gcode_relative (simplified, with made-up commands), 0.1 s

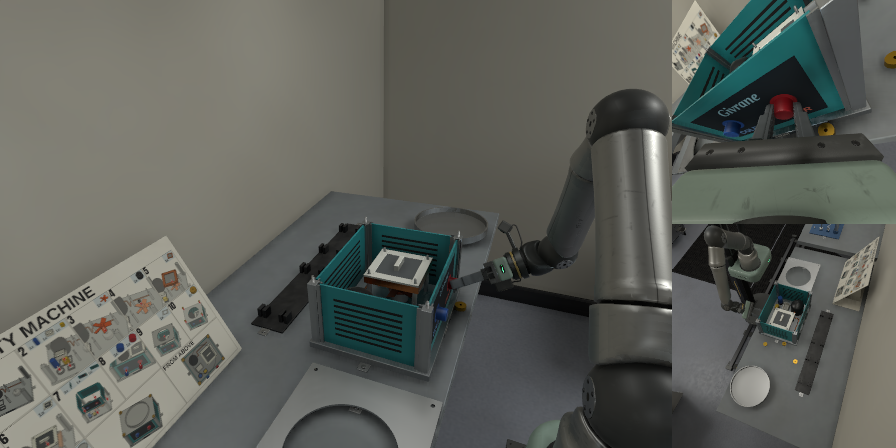R 320 -386 95, 86 27 -43, 2 -86 -50, 26. Base. Camera 186 468 671, 41 -80 -44, -90 -44 -5

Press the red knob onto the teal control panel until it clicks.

G91 G1 X-4.1 Y-0.6 Z-0.5 A0.0 B0.0 C0.0 S0.0
